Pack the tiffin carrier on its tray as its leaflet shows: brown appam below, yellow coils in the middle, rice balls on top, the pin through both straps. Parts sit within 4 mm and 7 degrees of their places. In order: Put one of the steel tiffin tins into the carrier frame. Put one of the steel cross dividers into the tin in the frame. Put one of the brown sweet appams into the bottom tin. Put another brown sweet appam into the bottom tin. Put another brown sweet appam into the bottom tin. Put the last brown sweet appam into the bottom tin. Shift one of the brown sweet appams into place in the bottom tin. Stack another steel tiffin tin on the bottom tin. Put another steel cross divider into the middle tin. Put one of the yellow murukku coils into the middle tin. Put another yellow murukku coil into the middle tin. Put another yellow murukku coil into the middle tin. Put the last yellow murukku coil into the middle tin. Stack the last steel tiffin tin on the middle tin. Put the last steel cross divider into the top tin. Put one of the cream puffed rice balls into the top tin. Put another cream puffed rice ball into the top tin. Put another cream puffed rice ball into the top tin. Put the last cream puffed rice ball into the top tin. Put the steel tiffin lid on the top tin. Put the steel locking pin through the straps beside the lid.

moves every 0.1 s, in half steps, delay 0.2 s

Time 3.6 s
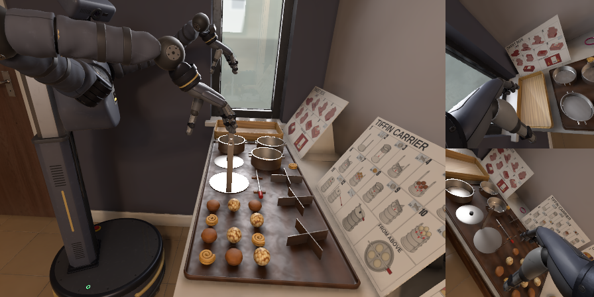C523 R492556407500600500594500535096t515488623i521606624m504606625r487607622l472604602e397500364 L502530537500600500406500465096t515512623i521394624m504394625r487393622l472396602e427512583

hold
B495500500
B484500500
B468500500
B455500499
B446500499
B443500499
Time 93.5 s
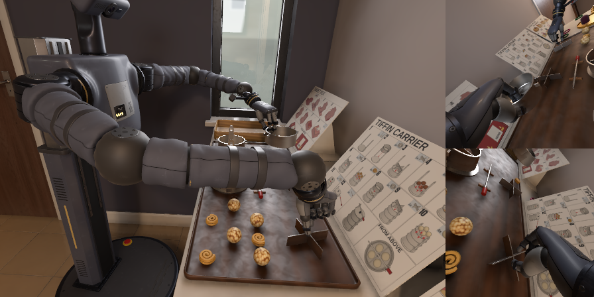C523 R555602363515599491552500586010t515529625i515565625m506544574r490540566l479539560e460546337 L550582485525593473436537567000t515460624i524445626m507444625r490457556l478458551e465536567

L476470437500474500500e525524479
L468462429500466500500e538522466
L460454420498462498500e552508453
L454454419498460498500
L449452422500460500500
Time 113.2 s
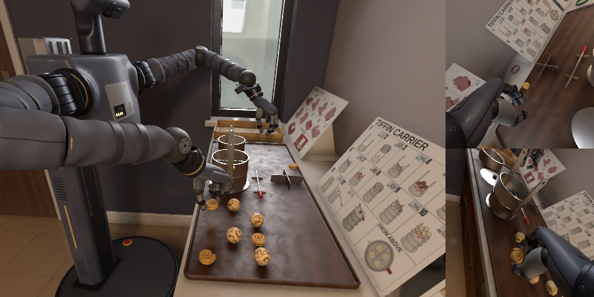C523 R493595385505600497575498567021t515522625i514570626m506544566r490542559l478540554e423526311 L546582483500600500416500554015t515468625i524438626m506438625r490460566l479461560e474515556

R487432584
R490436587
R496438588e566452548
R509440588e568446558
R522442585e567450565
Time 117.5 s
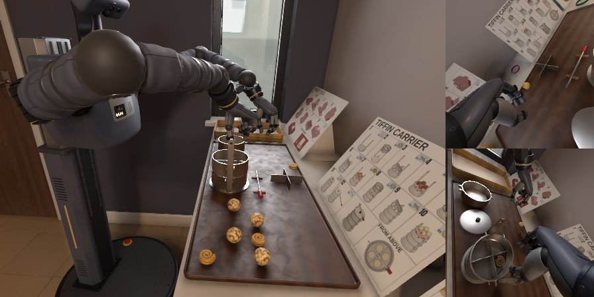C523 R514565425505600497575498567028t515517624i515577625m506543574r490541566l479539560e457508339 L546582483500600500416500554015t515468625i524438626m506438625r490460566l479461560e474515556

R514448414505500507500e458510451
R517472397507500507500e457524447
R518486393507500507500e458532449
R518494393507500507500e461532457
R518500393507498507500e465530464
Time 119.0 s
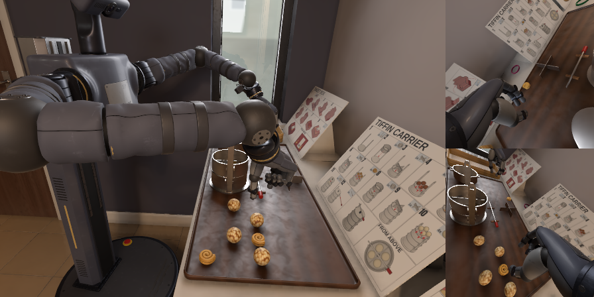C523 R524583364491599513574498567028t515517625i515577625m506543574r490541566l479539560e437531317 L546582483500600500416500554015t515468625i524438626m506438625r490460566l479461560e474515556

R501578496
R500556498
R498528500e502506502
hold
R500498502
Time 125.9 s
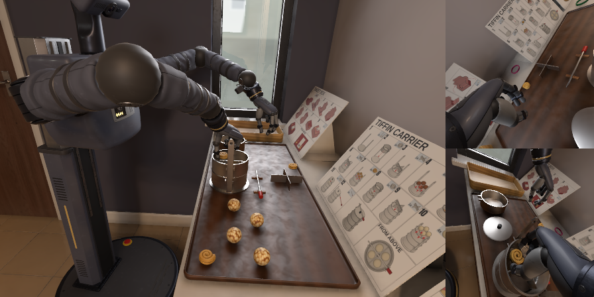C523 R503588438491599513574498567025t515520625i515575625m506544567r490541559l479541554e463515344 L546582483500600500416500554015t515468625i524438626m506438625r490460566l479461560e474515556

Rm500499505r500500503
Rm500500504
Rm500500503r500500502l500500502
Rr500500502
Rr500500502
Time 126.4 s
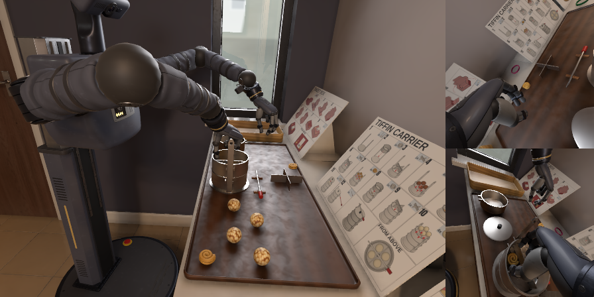C523 R503588438491599513574498567027t515517625i515576625m506543574r490541564l478541557e463515344 L546582483500600500416500554015t515468625i524438626m506438625r490460566l479461560e474515556

Rl500499501
Rr500499501
R500494500r500499501
R500468500l501499501
R498440498
R493416495500504500500
R485414487498510500500t500499500i500501500e469448486
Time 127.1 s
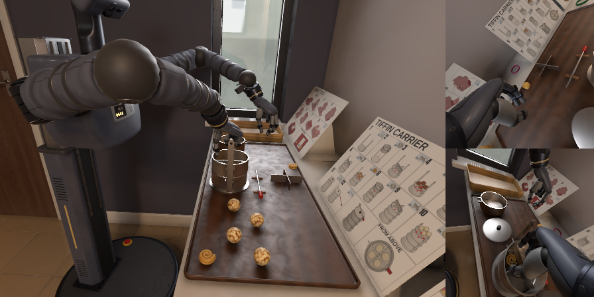C523 R503581438491599513574498567027t515517625i515576625m506543574r490540566l479539560e461511343 L546582483500600500416500554015t515468625i524438626m506438625r490460566l479461560e474515556

R467442468496520501500e459450477
R454478450496530501500e453464468
R456502439496534501500e457482465
R465512435494536501500e461490465
R473518434494536501500e465498468
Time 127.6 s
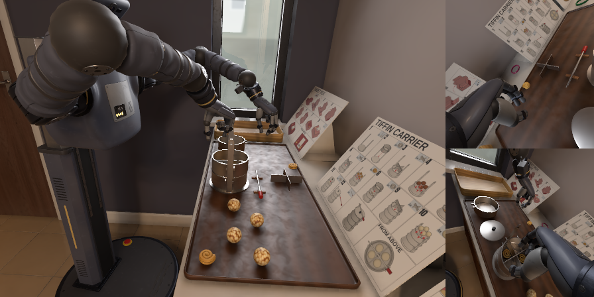C523 R494570428494599512587500550028t515517625i515577625m506543574r490540566l479539560e450501336 L546582483500600500416500554015t515468625i524438626m506438625r490460566l479461560e474515556

R479522435494536501500e468504470
R485524432494536501500e470508471
R489526431494536501500
R493526430494536501500
R496528427494536501500
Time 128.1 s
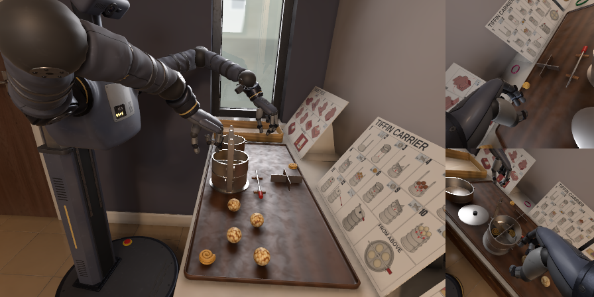C523 R489575410497600509598502518028t515517625i515577625m506543574r490540566l479539560e442503327 L546582483500600500416500554015t515468625i524438626m506438625r490460566l479461560e474515556

R498530427492536501500
R501532429492536501500e482514481
R502532426494536501500e481514483
R504532426494536499500e480518481
R506532426494536499500e482528481
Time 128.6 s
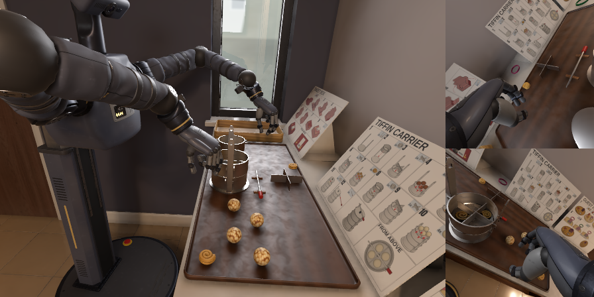C523 R489583390498600505599503485028t515517625i515577625m506543574r490540566l479539560e435508321 L546582483500600500416500554015t515468625i524438626m506438625r490460566l479461560e474515556

R506534426494536501500e481542475
R506534426494536501500
R504534426494536501500
R505532428492534500500e485536485
R506532426492536500500e485540485
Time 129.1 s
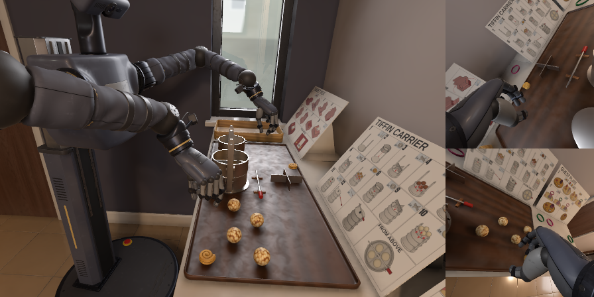C523 R491592370498600501588502453028t515517625i515577625m506543574r490540566l479539560e430517315 L546582483500600500416500554015t515468625i524438626m506438625r490460566l479461560e474515556

R507532427494536501500e488528488
R505530432496532501500e491516494
R504524446496526501500
R503516463496518499500
R501508482498510500500
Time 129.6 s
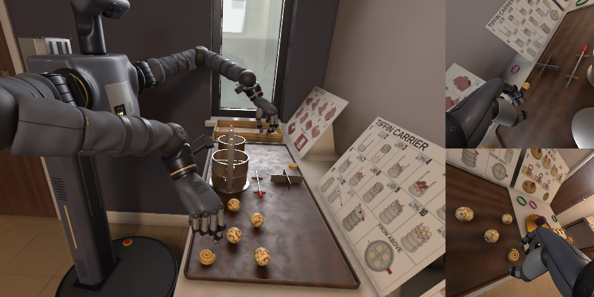C523 R492600351497600496570499429029t515517625i515577625m506543574r490540566l479539560e427524313 L546582483500600500416500554015t515468625i524438626m506438625r490460566l479461560e474515556

R499502494498504500500
hold
hold
hold
R502520500
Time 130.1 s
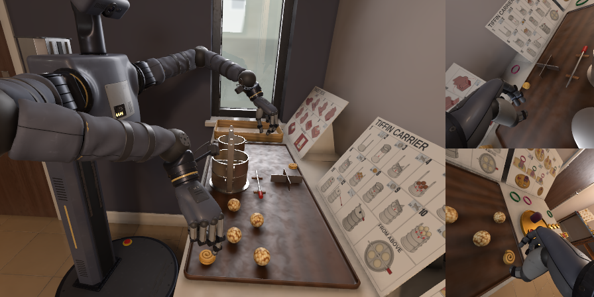C523 R492602349497600495567498425029t515517625i515577625m506543574r490540566l479539560e427524313 L546582483500600500416500554015t515468625i524438626m506438625r490460566l479461560e474515556

R502538500
R502544500e508534500
R502538500
R500522498
R500506500
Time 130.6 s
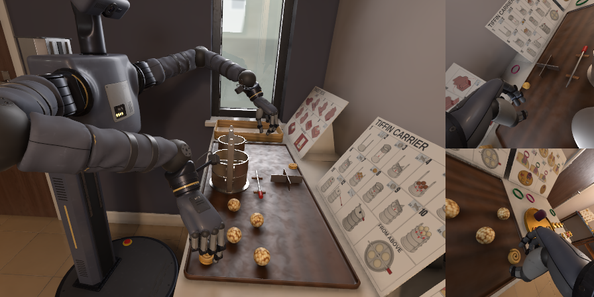C523 R493610349497600495567498426029t515517625i515577625m506543574r490540566l479539560e429530313 L546582483500600500416500554015t515468625i524438626m506438625r490460566l479461560e474515556

hold
Rt500505500i500495500
Rt500506500
Ri500494500
Rt500505500i500494500
Rt500502500i500498500
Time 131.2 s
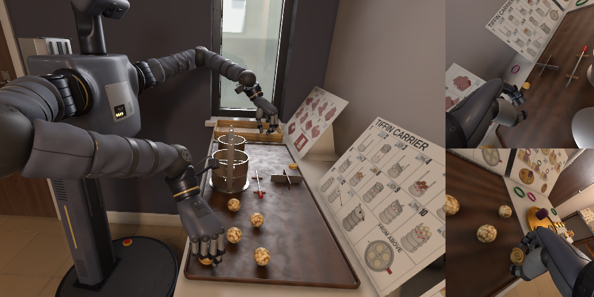C523 R493611349497600495567498426022t515521625i515573626m506543574r490540566l479539560e429530313 L546582483500600500416500554015t515468625i524438626m506438625r490460566l479461560e474515556

Rt501506499i501494499m500500498r500500498l500500498
Rm500500497r500500497
Rt501508498i501492498m500500497r500500497l501500497
Rm500500497r500500497
Rm500500497r500500497l501501498
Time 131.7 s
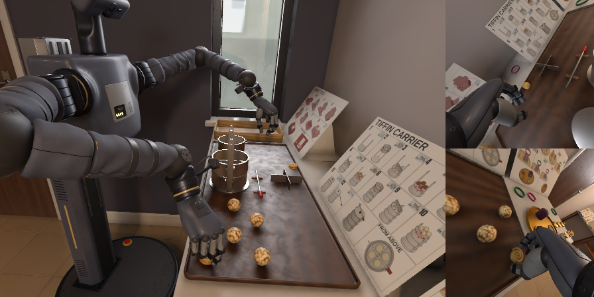C523 R493611349497600495567498426020t515522624i515571625m506543571r490540563l479539557e429530313 L546582483500600500416500554015t515468625i524438626m506438625r490460566l479461560e474515556

Rm500500497l500501498
R500498500
R500486500m500501498r500501498l500501498
R498468502
R496448513
R495434529
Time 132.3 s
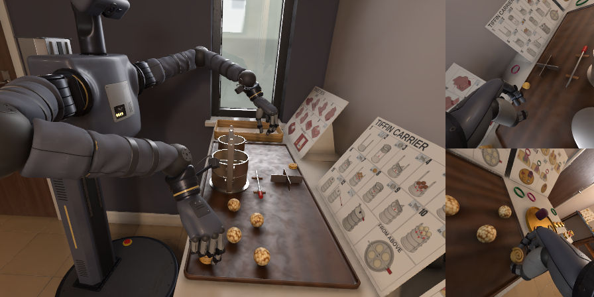C523 R493609349497600495567498426020t515522624i515571625m506544567r490541560l479540554e428529313 L546582483500600500416500554015t515468625i524438626m506438625r490460566l479461560e474515556

R493436558e532468518
R489448581e555468530
R485460594e569474542
R484470599e577482552
R485474601e581482560
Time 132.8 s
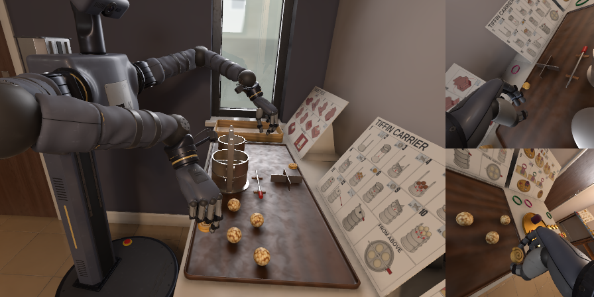C523 R491594363498600495567498426020t515522624i515571625m506544567r490541559l479541553e438522318 L546582483500600500416500554015t515468625i524438626m506438625r490460566l479461560e474515556

R485478603e580482566
R487480602e578470581
R489478602e573456594
R491478603e563440604
R495478603e550436611
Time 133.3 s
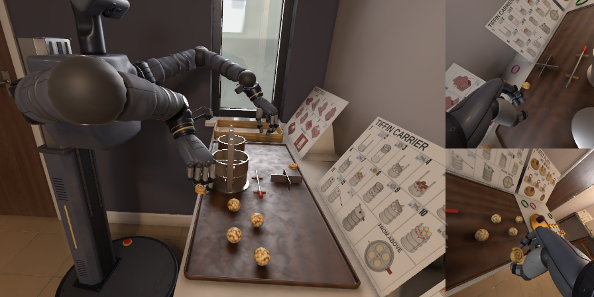C523 R487587390498600495567498426020t515522624i515571625m506544567r490541559l479541553e459515339 L546582483500600500416500554015t515468625i524438626m506438625r490460566l479461560e474515556

R501478602e539446611
R509478600e534470602
R526480595e529490588
R544482583e522500575
R567496550
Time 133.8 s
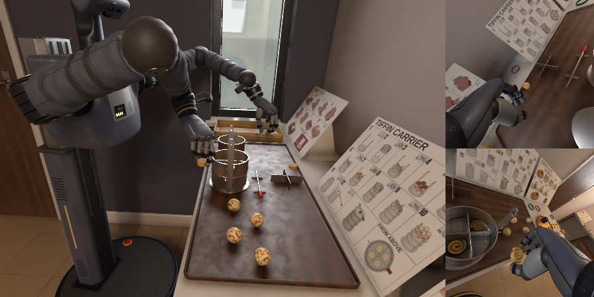C523 R487581417497600495567498426020t515522624i515571625m506544567r490541559l479541553e470504367 L546582483500600500416500554015t515468625i524438626m506438625r490460566l479461560e474515556

R577512520
R553528500
R522538496
R504536497
R500524498
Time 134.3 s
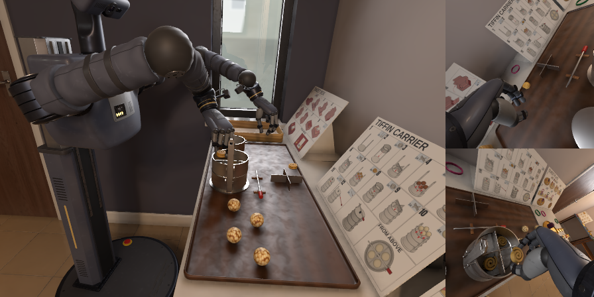C523 R502584427497600495567498426020t515522624i515571625m506544567r490541559l479541553e473509374 L546582483500600500416500554015t515468625i524438626m506438625r490460566l479461560e474515556

R500512498
hold
hold
hold
hold
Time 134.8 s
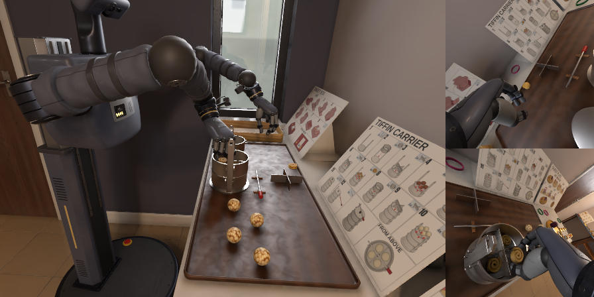C523 R502588427497600495567498426020t515522624i515571625m506544567r490541559l479541553e474511374 L546582483500600500416500554015t515468625i524438626m506438625r490460566l479461560e474515556

hold
R498500500t500506499i500495499
Rt500502500i500498500
Rt500499500i500501500
Rt500498500i500502500
Rt500497500i500503500
Rt500497500
Rm500500502r500500502l500500502
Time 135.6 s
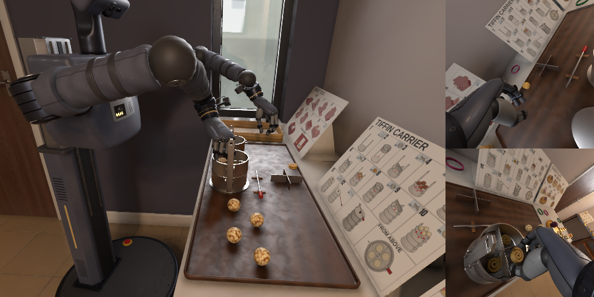C523 R502588427497600495567498426024t515520624i515574625m506544567r490541559l479541553e474511374 L546582483500600500416500554015t515468625i524438626m506438625r490460566l479461560e474515556

Rm500499505l500498503
Rm500499505
Ri500501500m500500505r500500502l501499503
Rm500500503l500500502
Rr499500502l500500502
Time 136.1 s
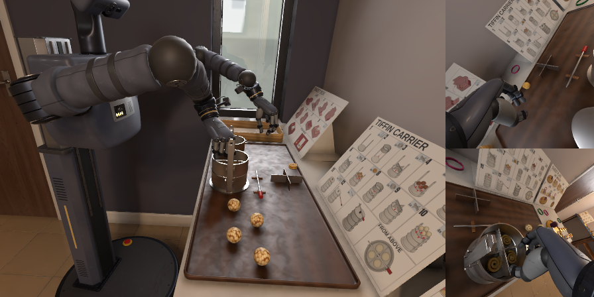C523 R502588427497600495567498426026t515518624i515575625m506543572r491541561l479539557e474511374 L546582483500600500416500554015t515468625i524438626m506438625r490460566l479461560e474515556

Rr499500502l500500502
Rr500500502
Rr500500502
hold
Lt499505501i499494501m500503498
Lt499518502i498479502m499514486
Lt499533501i497467501m499520467
Lt500536497i494466497m500511460
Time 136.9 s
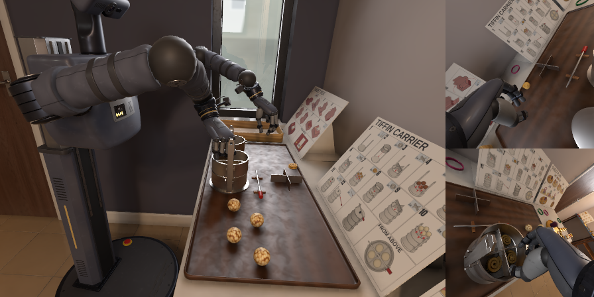C523 R502588427497600495567498426027t515518624i515576625m506543574r490541565l479539559e474511374 L546582483500600500416500554023t515475626i523429627m506444620r490460566l479461560e474515556

Lt501526496i495478496m501502469
Li495490497m501499484
Lm501500493
hold
R500494498 L502500500500502500500t499492501i499504501m500500499
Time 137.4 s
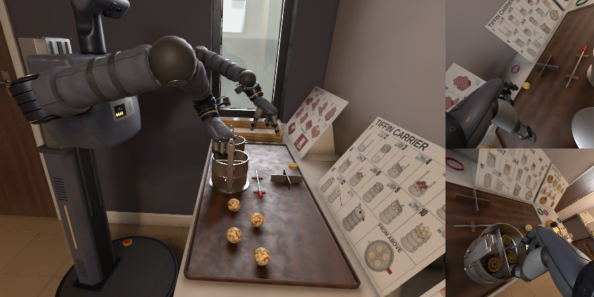C523 R502588427497600495567498426027t515518624i515576625m506543574r490541565l479539559e474511374 L546582483500600500416500554071t515512623i516395624m506456575r490460566l479461560e474515556

R500468498 L509506494502510498500t500489501i500511501
R502436500t500504500i500496500e484460493 L518512486501520496500t500486501i500512501
R508412499500496500500t500511500i500489500e477446488 L525518481503528495500t500488500i500509499
R518402497500492500500t501505499i501496499 L527522481503532493500t500488500i500509499
R538408495502484500500t500502500i500498500 L528522478502534491500t500487500i500511500
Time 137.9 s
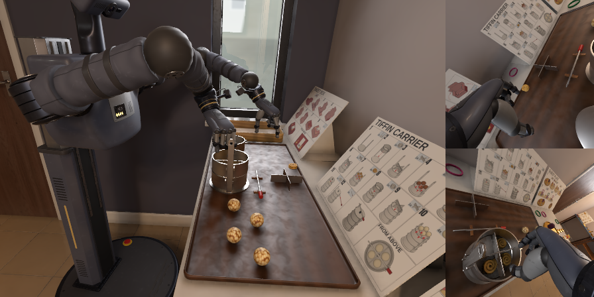C523 R503576426498600495568498426020t515522625i515572626m506543574r490541565l479539559e471504373 L549584481502600501424501565049t515497625i515410626m506456574r490460566l479461560e477517553

R559428491502476500500t500499500i500499500 L531522480503534493500t500498500i500502500
R576462483502470500500t500504499i500494499m500500499r500500499l500500499 L533522480503534493500t500493500i500507500m500500499r500499499l500500499
R583492478502466500500t500502500i500497500m500500501r500500501l501500500e496512468 L533524480503536493500t500498500i500505500m500501500r500499500l500500501
R580510469502462500500i500500501m500500501e494516460 L531524480503536493500m500501500l500500501
R570512460502462500500t500504500i500497500m500500499r500500499l500500499 L531522480502534491500t500498500i500504500m499500500l501500500
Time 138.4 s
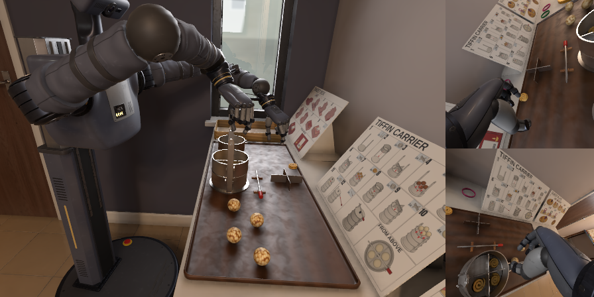C523 R519561423498600496582499443013t515527624i515566625m507543573r490541565l479539559e467500366 L558590475509600502448503585031t515485625i515421625m506457574r490460566l479461559e484525546

R560512450504462499500t500499500i500499500m499500500r500499500l500500501 L529522480502534491500t501490499i501510499m500500498r500500498l500500498
R554514441504462499500t500504499i500495499m500500499r500500499l500500499 L528522478502536491500t500498500i500502500m500499500r500501500l500500499
R546514430504462499500t500501500i500499500m500500501r500500501l500500501 L530522478503536493500t499502500i499497500
R539512425502462498500t500503500i500497500m500501500l500500499 L531522480503534493500t499505500i499494500r500500501l500500501
R532512421502464498500t500504499i500496499m500500497r500500498l500501498 L529522480502534491500
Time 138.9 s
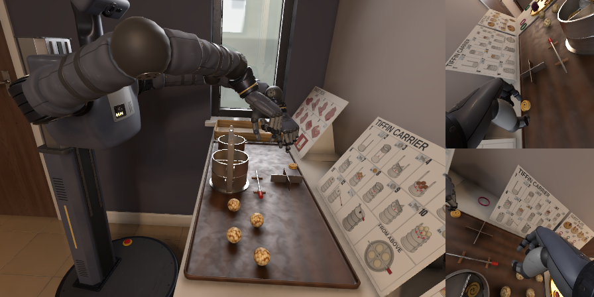C523 R535564410499600498597501476009t515529624i515563625m506543573r490540565l479539559e464507350 L566596469515599500478504598025t515481624i515426625m506456574r490460566l479461559e491536535

R526510422504466499500t500499500i500501500m500500501r500500501l501500500e466524439 L527520481502532491500t500501500i500499500
R518508435502472500500t500498501r500500501 L522516486503526493500
R511506453502480500500 L517512491503518495500
R506504477l500500501 L507506497
L502500500500502500500
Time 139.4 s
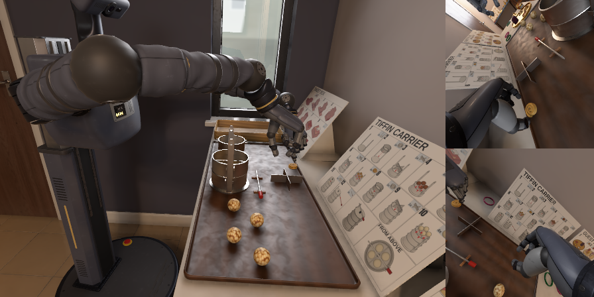C523 R541567391500600500600500503010t515529624i516564625m506543575r490540566l479539559e457513336 L573601465521598497504502600030t515484624i515423625m506456574r490460566l479461560e496542521

hold
hold
hold
hold
L500520500
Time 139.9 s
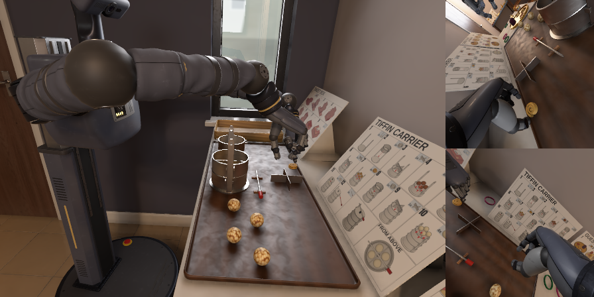C523 R542567391500600500600500504010t515529625i516564625m506543575r490540566l479539560e456514336 L573601465521598497505502600030t515484624i515423625m506456574r490460566l479461560e496543520

L500540502
L500546502
L502538502e498514490
L500522498
L500506500
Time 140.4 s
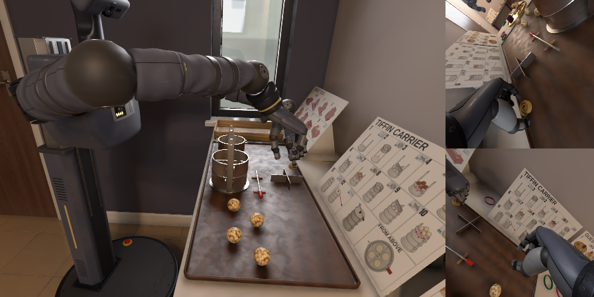C523 R542567391500600500600500504010t515529625i516564625m506543575r490540566l479539560e456514336 L573610465520598497505502600030t515484624i515423625m506456574r490460566l479461560e496547518

hold
Lt500495500i500504500
Li500505500
Lt500495500i500505500
Lt500496500i500505500
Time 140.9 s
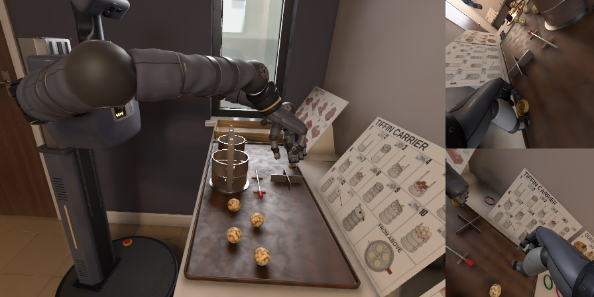C523 R542567391500600500600500504010t515529625i516564625m506543575r490540566l479539560e456514336 L573611465521598497505502600025t515481624i515426625m506456574r490460566l479461560e497547517

Lt500496500i500505500
Lt500497499i500503499
Lt501495499i501505499m500500497r500500497l500500498
Ll501500497
Lt500494499i500506499m500500497r500500497
Lm500500497r500500497l501499498
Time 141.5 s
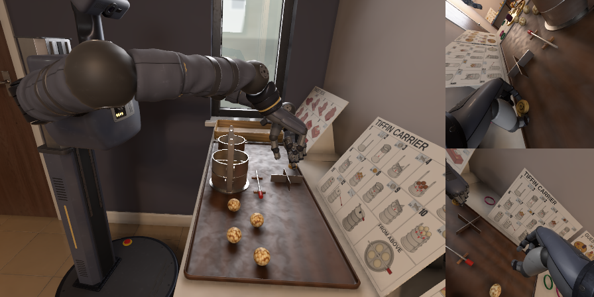C523 R542567391500600500600500504010t515529625i516564625m506543575r490540566l479539560e456514336 L573611465521598497505502600022t515479624i516428625m506456572r490460564l478461558e497547517

Lm500500497r500500497l500500498
L500496498
L500484498t501494499m500500497r500499498l500499498
L499470496
L492454481500496500500
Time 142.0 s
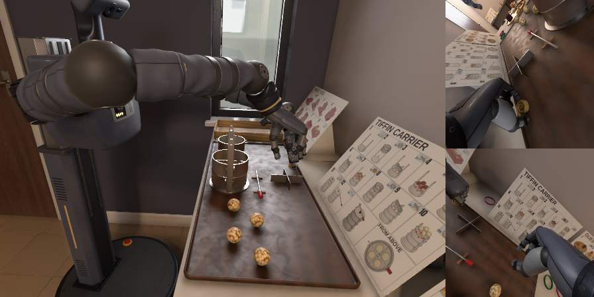C523 R542567391500600500600500504010t515529625i516564625m506543575r490540566l479539560e456514336 L573610465520598497505502600021t515478624i515429625m506456568r490460560l479461555e497546518

L482448457500488500500
L473452432500482500500e499458516
L465460415500478500500e501452504
Re500498500 L458464408500474500500e503446493
L453466411500472500500e502438487
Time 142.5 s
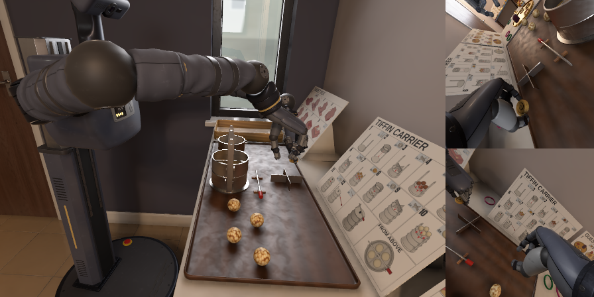C523 R542567391500600500600500504010t515529625i516564625m506543575r490540566l479539560e456514336 L569599454521598499495502600021t515478624i515429625m506456566r491459559l479459554e497537521

L442464419500470500500
L432460430498468500500
L420460446498468500500
L414462464498468502500
L408464485498468502500e472408493
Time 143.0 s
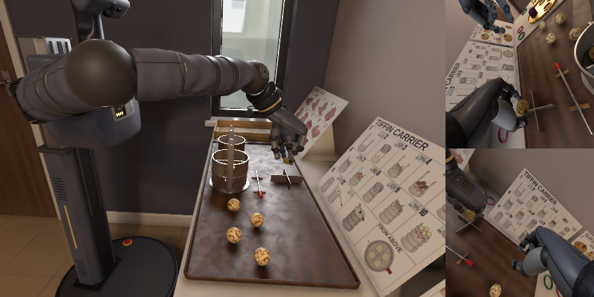C523 R542567391500600500600500504010t515529625i516564625m506543575r490540566l479539560e456514336 L554589433521598505469502595021t515478624i515429625m506456566r491459559l479459554e496516516

L403464502500468502500e477448519
L401466517500470502500e478470537
L406472528498472500500
L410492531500474500500
L418514528500478502500
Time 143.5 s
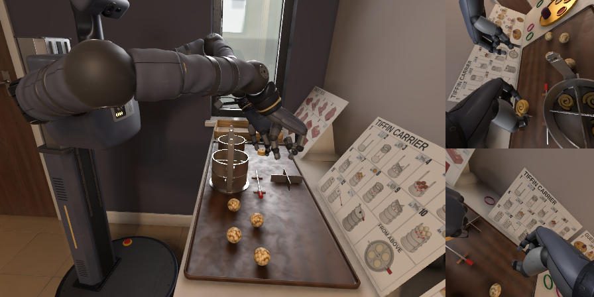C523 R542567391500600500600500504010t515529625i516564625m506543575r490540566l479539560e456514336 L529580432519598510444502583021t515478624i515429625m506456566r491459559l479459554e489501521

L446532518500484502500
L477542508
L494538503e510516490
L498526500
L500512498
